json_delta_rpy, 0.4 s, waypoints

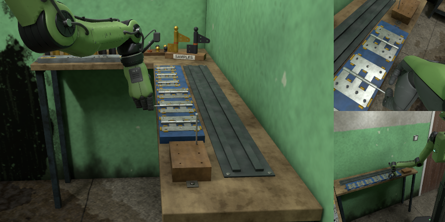R 499 -338 38, 57 1 -82, -74 -41 -53, 2, tips 18 34 106, 18 60 108, 7 44 74, -10 40 66. Base. Camera -405 -727 406, 87 32 -37, 35 -94 0

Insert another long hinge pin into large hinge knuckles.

{"arm": {"position": {"x": -11.0, "y": -4.8, "z": 10.7}, "rotation": {"roll": -4.0, "pitch": 4.2, "yaw": 30.5}, "grip": 0.00, "thumb": {"thumb_x": 0.0, "thumb_y": 2.9, "thumb_z": 0.0}, "index": {"index_x": 0.3, "index_y": -7.7, "index_z": -0.1}, "middle": {"middle_x": 0.0, "middle_y": 0.1, "middle_z": 0.2}, "ring": {"ring_x": 0.0, "ring_y": 0.0, "ring_z": 0.1}}}
